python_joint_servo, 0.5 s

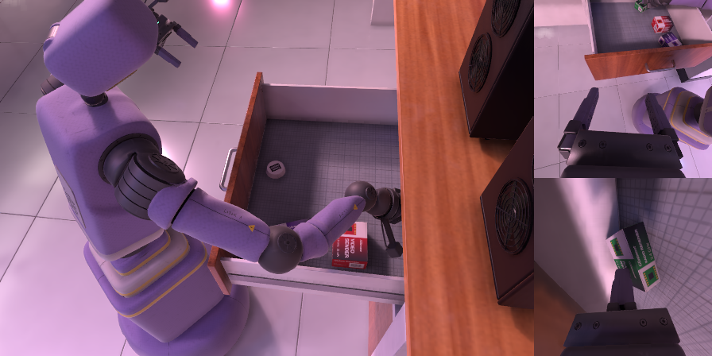R joints 54 55 -49 69 13 -45 -16, 524 -439 618, 64 -51 -58, -44 38 -81, 0. L joints 30 61 16 127 109 -83 158, 353 173 833, 34 -73 -59, -91 -42 1, 68. Torso joints 115. Camera 46 -589 1405, 31 49 -82, 76 -64 -10
right.servo_j([0.937, 0.965, -0.848, 1.203, 0.230, -0.794, -0.271])
right.gripper.move(0.000)
left.servo_j([0.532, 1.067, 0.284, 2.219, 1.895, -1.451, 2.752])
left.gripper.move(0.068)
torso.move(0.115)

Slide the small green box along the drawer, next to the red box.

right.servo_j([0.847, 1.007, -0.835, 1.446, 0.160, -0.958, -0.149])
right.gripper.move(0.001)
left.servo_j([0.531, 1.068, 0.286, 2.220, 1.896, -1.451, 2.753])
